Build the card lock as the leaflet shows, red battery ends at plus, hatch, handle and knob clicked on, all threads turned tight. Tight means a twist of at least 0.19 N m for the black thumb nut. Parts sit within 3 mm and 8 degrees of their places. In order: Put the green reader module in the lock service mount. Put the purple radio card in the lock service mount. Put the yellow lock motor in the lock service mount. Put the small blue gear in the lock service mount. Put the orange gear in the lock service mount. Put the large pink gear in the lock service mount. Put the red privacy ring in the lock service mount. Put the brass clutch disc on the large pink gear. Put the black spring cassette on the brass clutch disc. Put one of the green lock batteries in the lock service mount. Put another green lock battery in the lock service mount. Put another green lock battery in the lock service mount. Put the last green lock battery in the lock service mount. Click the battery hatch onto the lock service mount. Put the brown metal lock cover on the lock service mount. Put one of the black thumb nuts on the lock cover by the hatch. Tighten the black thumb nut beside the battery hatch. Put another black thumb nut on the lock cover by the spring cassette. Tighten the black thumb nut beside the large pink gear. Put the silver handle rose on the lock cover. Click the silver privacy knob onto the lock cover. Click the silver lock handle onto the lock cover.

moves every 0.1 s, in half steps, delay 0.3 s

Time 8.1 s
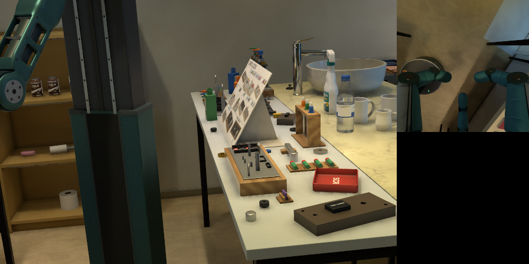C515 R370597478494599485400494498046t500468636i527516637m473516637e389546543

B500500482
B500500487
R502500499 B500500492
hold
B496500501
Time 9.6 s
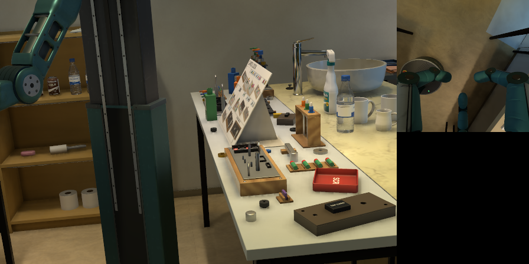C515 R376597498494599485400494501046t500468636i527516637m473516637e394546561

B432498532
B429498532
B426498535
B424497535
B423497536
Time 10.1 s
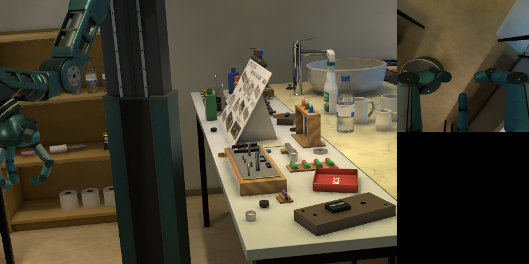C515 R402596524495599484401494491046t500468636i527516637m473516637e412546587

B423497535
B423497534
B424497535
B425498534
B427498532
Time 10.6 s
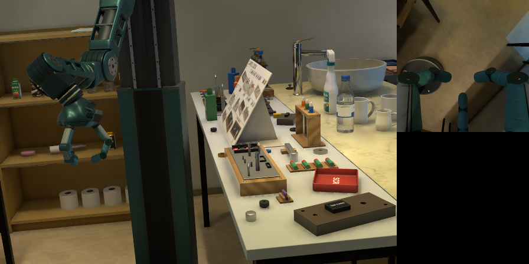C515 R429596557497599484403494478046t500468636i527516637m473516637e431546622

B431498532
B435498531
B439498528
B443498526
B448498524
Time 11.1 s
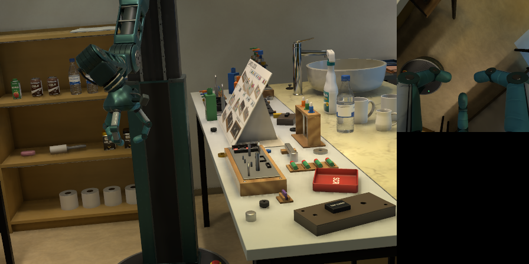C515 R450596593499599484406494467046t500468636i527516637m473516637e444546657

R499502498 B454499520
B461499516
R498502497 B467499514
B474499513
B481499508
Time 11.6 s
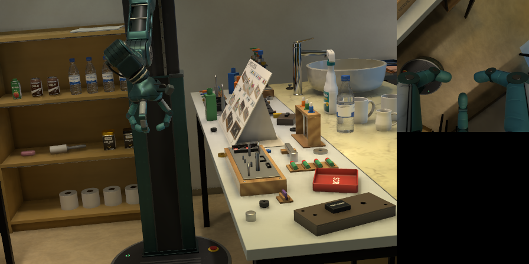C515 R463596620501599483409494458046t500468636i527516637m473516637e452546685

B488499505
hold
hold
hold
hold
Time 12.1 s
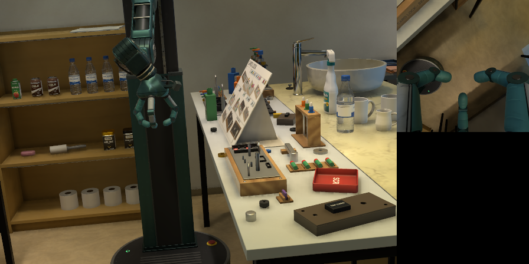C515 R467596631501599484411494456046t500468636i527516637m473516637e454546697

hold
hold
hold
hold
hold
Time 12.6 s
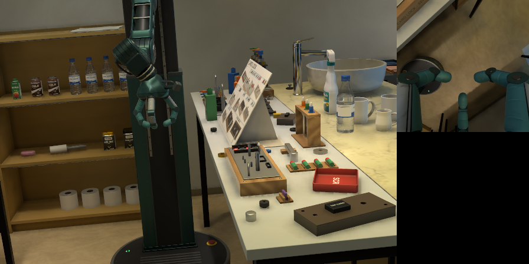C515 R467597630501599484411494455046t500468636i527516637m473516637e454546698

B500500500
R500510500e500510500
R500526500e500528500
R501544502e500542500
R500550500e500546500
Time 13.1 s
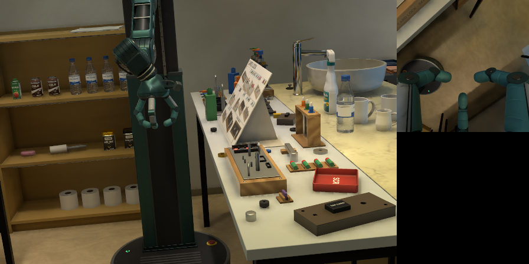C515 R467597631501599484411494455046t500468636i527516637m473516637e454546698

R500548500e500544500
R500540500e500544500
R500524500e500532500
hold
hold
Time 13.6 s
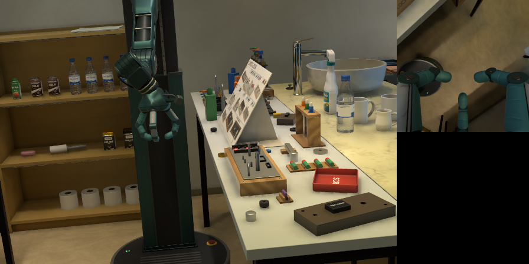C515 R467608631501599484411494455046t500468636i527516637m473516637e454556698

hold
hold
R504500502
R520496513496500498500
R539488528491500494500
R562480548486500491500
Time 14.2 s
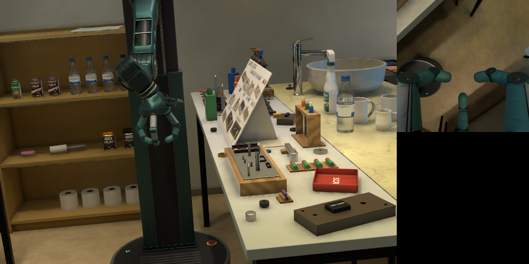C515 R467610631501599484411494455046t500468636i527516637m473516637e454560698

R579474563486498488500
R586472573490496487500
R584474577495494486500
R580474582497492487500
R576476586499490486500
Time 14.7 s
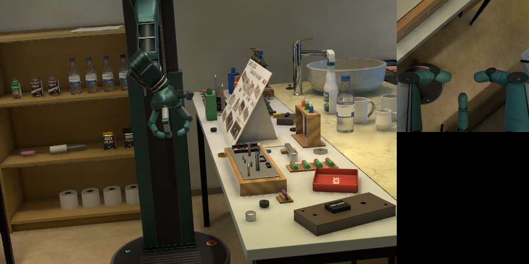C515 R479606639507597475411495456046t500468636i527516637m473516637e458568709

R572476588502488486500
R569478591504488489500
R567478595507486490500
R564480597508484491500
R558480599510484493500
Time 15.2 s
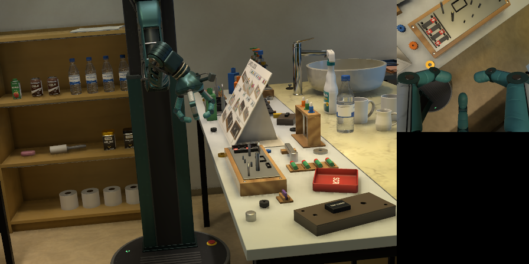C515 R500599660520594473414504449046t500468636i527516637m473516637e463575724

R553482603509482496500
R547484605509482496500
R544486607510480497500
R540486608510480500500
R535488612508478501500
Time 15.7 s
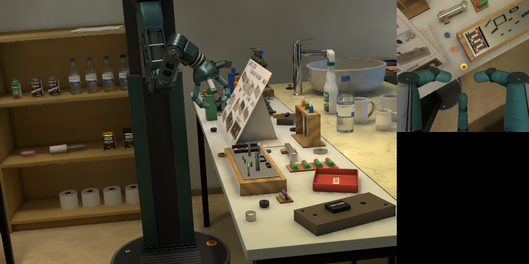C515 R516594685528594482422512439046t500468636i527516637m473516637e465578735

R529490614508476501500
R522490614510476503500
R518492615509474506500
R513494616506474508500
R509496617504472509500
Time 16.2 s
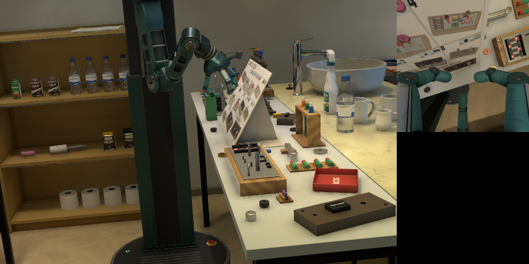C515 R527590714530595495434517426046t500468636i527516637m473516637e465579744

R503496616504472509500
R499498617503470510500
R496498619501470512500
R493498619500468513500
R493500619499468511500
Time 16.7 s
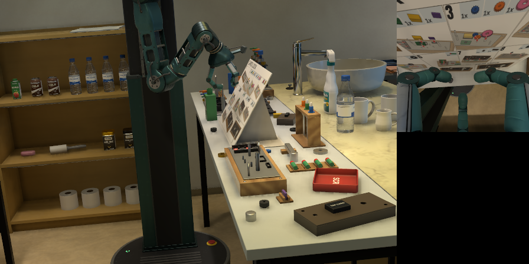C515 R530589744523597505452516414046t500468636i527516637m473516637e464580749

R494500618497468510500
R497500618497468510500
R498498620494468509500
R501498620493466508500
R507498621493466508500
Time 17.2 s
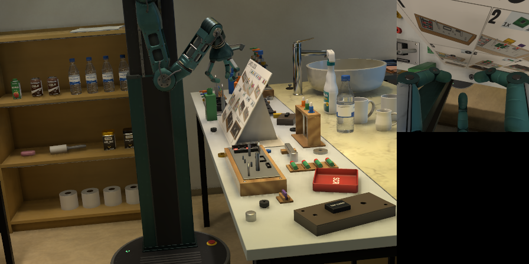C515 R528589775511599508476511404046t500468636i527516637m473516637e469579753

R510504616492468506500
R518536589492474506500
R523572556494480505500
R524602525
R521612504
